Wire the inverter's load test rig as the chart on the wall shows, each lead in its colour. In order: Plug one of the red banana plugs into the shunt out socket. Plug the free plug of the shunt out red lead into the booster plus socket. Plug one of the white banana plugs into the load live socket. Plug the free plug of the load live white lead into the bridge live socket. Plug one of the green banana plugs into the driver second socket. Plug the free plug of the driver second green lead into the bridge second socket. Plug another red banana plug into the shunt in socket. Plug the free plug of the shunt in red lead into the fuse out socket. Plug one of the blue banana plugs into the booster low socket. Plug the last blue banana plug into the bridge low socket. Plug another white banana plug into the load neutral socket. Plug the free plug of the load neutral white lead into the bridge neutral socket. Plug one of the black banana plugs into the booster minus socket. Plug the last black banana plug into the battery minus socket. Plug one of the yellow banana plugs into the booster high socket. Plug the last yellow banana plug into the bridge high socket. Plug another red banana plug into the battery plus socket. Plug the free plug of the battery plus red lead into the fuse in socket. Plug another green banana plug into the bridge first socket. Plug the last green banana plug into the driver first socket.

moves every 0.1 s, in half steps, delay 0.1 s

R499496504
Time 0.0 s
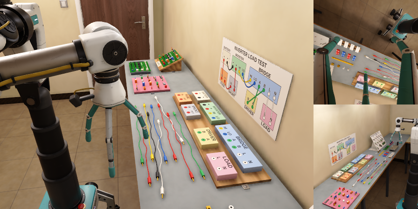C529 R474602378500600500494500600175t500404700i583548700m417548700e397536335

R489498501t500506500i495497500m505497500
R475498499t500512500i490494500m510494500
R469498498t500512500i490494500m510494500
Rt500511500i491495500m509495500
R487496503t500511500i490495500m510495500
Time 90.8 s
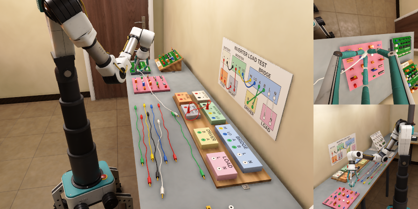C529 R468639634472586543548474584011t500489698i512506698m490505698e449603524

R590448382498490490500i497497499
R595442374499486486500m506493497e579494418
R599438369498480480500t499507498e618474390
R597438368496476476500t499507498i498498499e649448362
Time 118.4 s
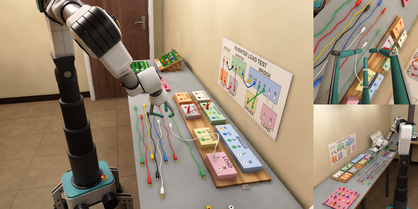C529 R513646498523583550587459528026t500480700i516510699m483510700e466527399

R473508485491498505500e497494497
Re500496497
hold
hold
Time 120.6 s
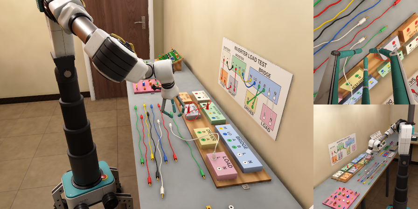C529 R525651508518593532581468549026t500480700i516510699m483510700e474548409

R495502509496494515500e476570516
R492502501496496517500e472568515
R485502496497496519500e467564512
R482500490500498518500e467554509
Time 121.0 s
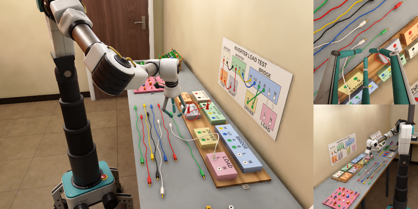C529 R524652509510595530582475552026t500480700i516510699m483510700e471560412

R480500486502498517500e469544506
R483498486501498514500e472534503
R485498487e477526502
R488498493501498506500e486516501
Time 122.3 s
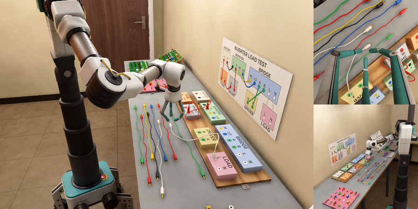C529 R520657506498595531583485553026t500480700i516510699m483510700e463572414

R496534502500500500500
R499526502
R497520500
hold
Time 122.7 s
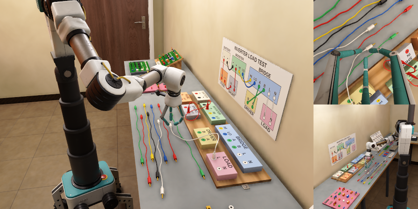C529 R520662506497595531583485553026t500480700i516510699m483510700e463575416

R496506502
hold
hold
hold
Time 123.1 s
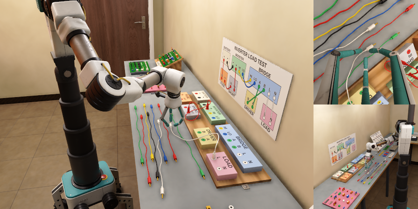C529 R520664506497595531583485553026t500480700i516510699m483510700e462576417

hold
hold
hold
R500498500
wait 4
Rt500504499i497498499m504498499
Rt500510497i489493496m512493496
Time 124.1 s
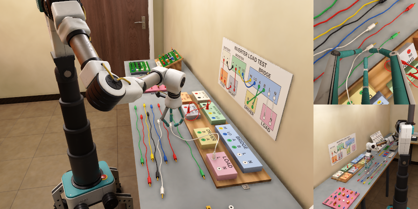C529 R520664506497595531583485553026t500480700i516510699m483510700e462576417

Rt500504499i496498499m505498499
Rt500498501i502502501m498502501
hold
hold
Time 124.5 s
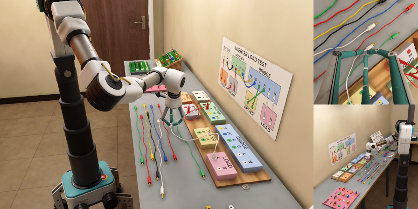C529 R520664506497595531583485553014t500486699i511507698m489507698e462576417

hold
R497502510
R495508519
R494514529
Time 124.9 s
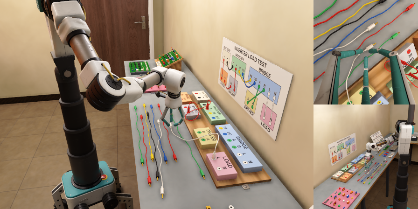C529 R520665507497595531583485553021t500483700i515509699m485509699e462576417

R494518532
R494520529
R495520522
R497518513
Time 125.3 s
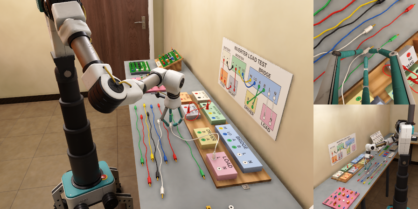C529 R520668511497595531583485553021t500483700i515509699m485509699e463580420

R496514507
R497512503
R497512503
R496508507
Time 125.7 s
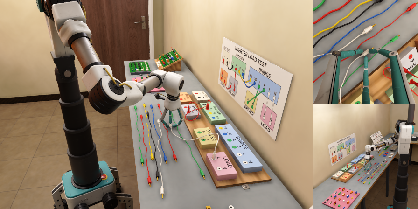C529 R520670512497595531583485553021t500483700i515509699m485509699e462582422

R497508513i501500501
R495506512
R495506509498500499500
Rt500499500i500500501
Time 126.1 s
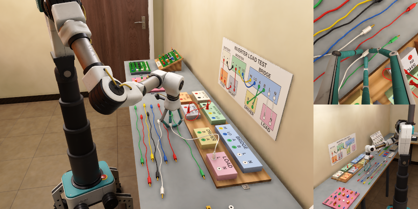C529 R520671514498595531583485553021t500483699i515508699m485509699e462583423

hold
Ri501501502
hold
R496504502502500501500t500502500i502501501m502498500
R496506502513500503500t500504500m504497500
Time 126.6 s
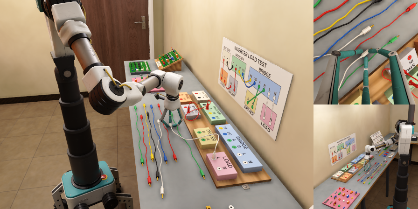C529 R520671514498595531583484553021t500483699i514508699m485509699e462583423

R496510499526500503500i502501500
R496510499534500503500t500504500m504498500
R496510499537500502500t500499500i499500500m500499500
R497510503528500500500t500505498i490494497m509494496
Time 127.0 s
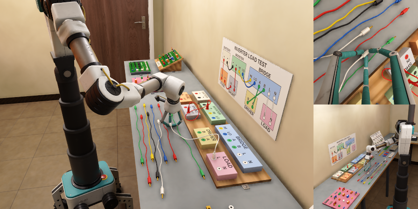C529 R519671514497591540583480552016t500487699i516509699m489507699e460582421

R497508503t500512496i480489493m518487492
Rt500518493i476486489m524484488
Ri478487490
R497500503t500516494m522485489
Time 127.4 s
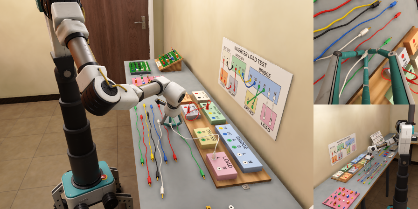C529 R519671515497586551583474549010t500490697i512507698m492506698e458581418

R497494503
R496484502i478488490
R496472502
R497458500500500500500t500509498i486492495m514488494
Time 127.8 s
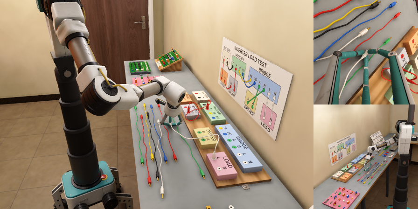C529 R519671515497586551583474549009t500490697i511507698m492506698e458580418

R497452500i486492494
R498462499
Rt500511496i486493494m514490494
hold
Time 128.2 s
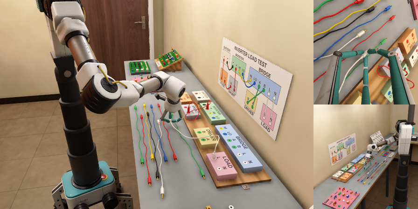C529 R519665515497586551583474549010t500488698i511506698m491505698e459577416

hold
hold
hold
R503472497t500509497i487493495m512490494
R509444489497496497500t500508498i489494496m510491495
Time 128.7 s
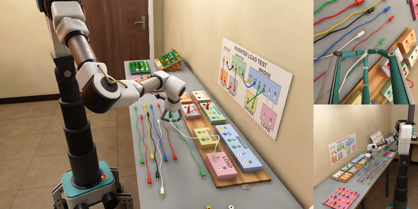C529 R519664515496586551583474549010t500489698i511506698m491505698e459577415

R519404480488488490500t500507498i491495496m509491496
R530378470478480482500t500506498i492495496m508492496
R545370459468470473500t500506498i493496497m508493497
R557380444460462467500i494496497m507493497
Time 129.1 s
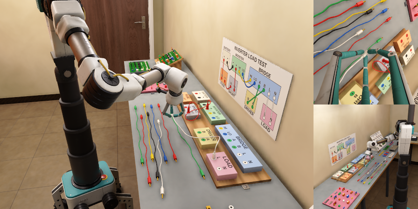C529 R522653512498588547580473554011t500488698i511506698m490505698e462570412

R571406427454456464500i494497498m507494497
R585434414453454463500
R592460405451454462500t500506499m507494497
R596480400451454462500
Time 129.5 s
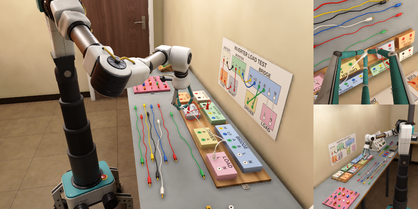C529 R533638501507596527561474575011t500488698i511506698m490505699e470560411

R596490398452452460500i495497498
R596494398452452460500
R596494398451454459500
R596496398451454459500m506494497
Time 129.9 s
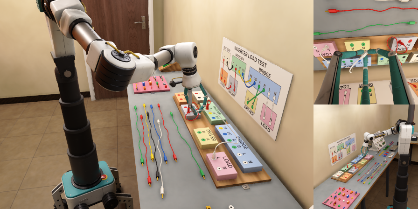C529 R549636484522597506535486592011t500488699i512506698m490505699e472556411

R594498396451454459500
R596500395451454459500
R595506392451454459500
R593516395452454460500t499507498i495496498m508493497
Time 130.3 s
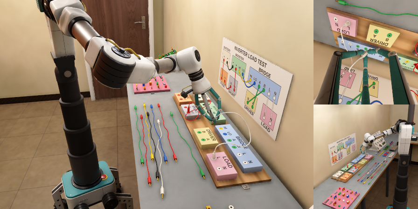C529 R564635469540591491513503599012t500488699i512506698m490505699e472553409

R582536405459460465500t499508497i493495497m509492496
R571556418468468473500t499509496i492494496m510491495
R550570440478478482500
R533570460t499509497i492494497
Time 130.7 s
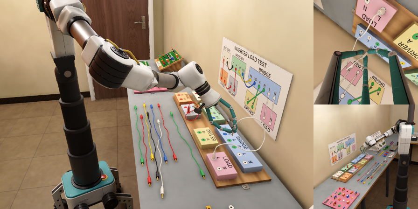C529 R582639450562576482492529595011t500488698i512506698m490504698e470554408

R518562478495494493500i492495497m510492496
R509550489t499505499i497498499m506494498
R502538494
R500526497t499506498
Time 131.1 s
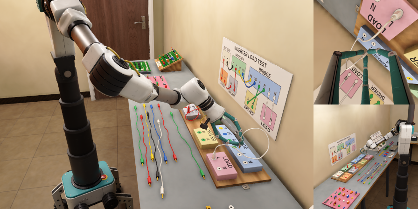C529 R587650445566573482488534593011t500488698i512506698m490504698e469560411

R498514499t499506498
hold
hold
hold
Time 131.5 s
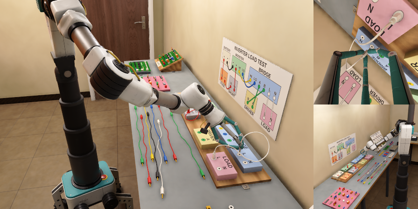C529 R587653444567572482488534593011t500488698i512506698m490505699e469563412

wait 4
R497502500500502500500
R496508499501504498500
R496512499
R497512500
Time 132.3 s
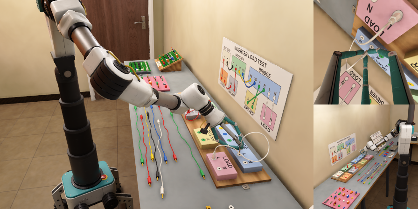C529 R587654444567572482489534593012t500488698i512506698m490505699e469564412

R500508500501502498500
R503508503
R502506501
R500506500502500501500
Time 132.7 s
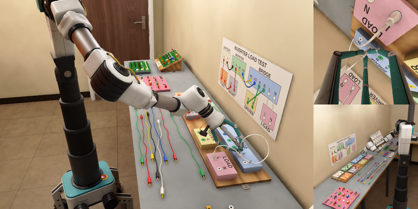C529 R587656444567572481490533594012t500488698i512506698m490505699e468566413

R500502500503500513500
R503498497507500526500
R505494497509500536500
R507492498511500543500
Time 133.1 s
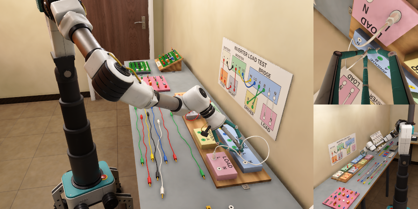C529 R588657444565574482490532594011t500488698i512506698m490504699e470565414

R506492499513500544500
R506492499513500544500
R506492499513500544500
R506494502511500543500
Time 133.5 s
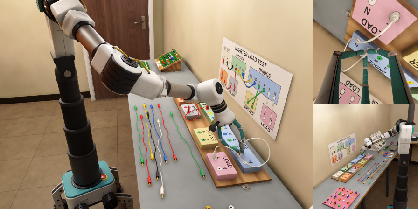C529 R588657444547587486484524596010t500488698i511506698m490504699e477561417

R502494504509500533500i499498499m507494496
R499496504
hold
hold
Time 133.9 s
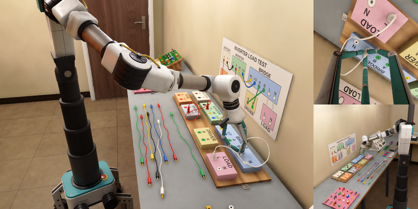C529 R588658444527596492480514597009t500489698i511505698m491503698e483561424

hold
hold
hold
R497498503t499507498i495497499m508494497
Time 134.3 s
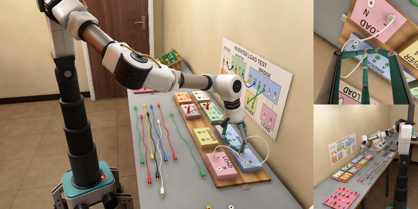C529 R588658444526596492479513597009t500489698i511505697m491503697e484561424

R497500503t499514495i485492494m516489493
R497506503t499520492i478488490m523485489
R496512502t499521491i477487489m525484487
R496520502t499524490i474485487m529482484
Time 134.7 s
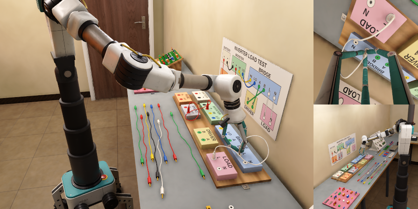C529 R588658444526596492480513597007t500490698i509504697m491503697e484561425

R496528502t499526488i471483484m533480481
R497532500t499527488i470482484m534479480
R496530502t499527488
R496528502t499527488m535480480
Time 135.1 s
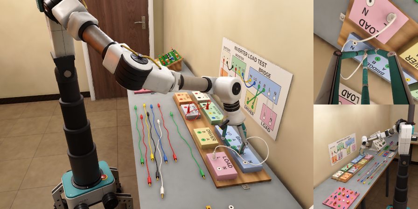C529 R588660444526596492480513597006t500490697i508504696m491502697e484563426

hold
Ri468482483m536483480
hold
hold
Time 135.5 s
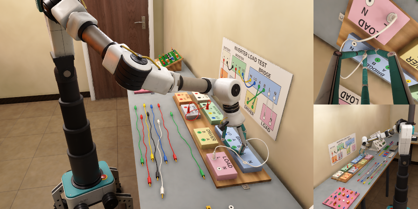C529 R588661444527596492480514597006t500490697i508504696m491502697e484564427

R496510502t500514495i483490493m519491492
R496502502t500499500i500500501m500499500
R496498502i501500500m499500500
R496494502t500499500i502501500m499501500
Rt500499500i502501500m499501500
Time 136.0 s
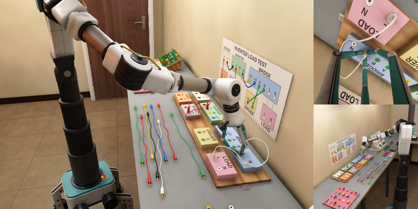C529 R588661444526596492479513597008t500488697i508504696m489502698e484564426

Rt500499500i502501500m499501500
Rt500499500
hold
Ri499500500
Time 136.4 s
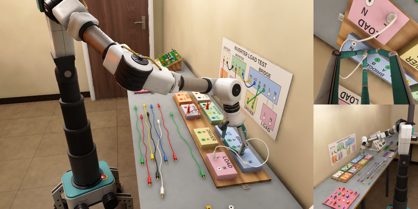C529 R588661444526596492479513597012t500487697i511506696m488503698e484563426

Ri499500500
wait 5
R496470502
R495442503
R495400506501502498500
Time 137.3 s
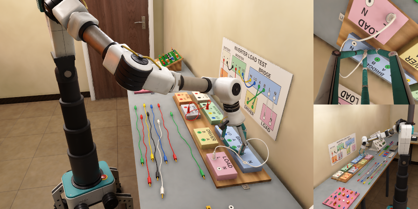C529 R588660444526596492480513597013t500486697i510506696m487503698e484563425

R491372511504508501500
R484348523509520508500t500498501i503501502m497503501
R472342539515534513500t500497501i505502502m497505501
R451364568522548518500t500496501i505503502m497505501
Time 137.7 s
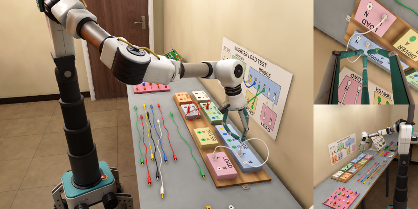C529 R587641446525597493485511598015t500485698i512506697m486505698e483555420

R429396597525556520500t500497501m498503501
R412436622526560522500t500498501i502502501m498502501
R403466635523558522500
R398486641523556522500t500499500e502514510
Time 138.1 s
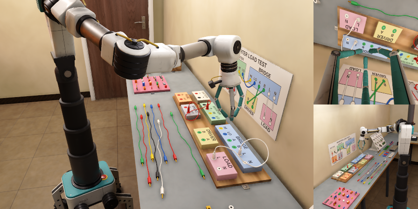C529 R576625461514599500514498599024t500481699i516509699m484509699e484550418

R396494643522554521500
R395496642522550518500i501500500
R394498643522548518500
R392498645520544517500
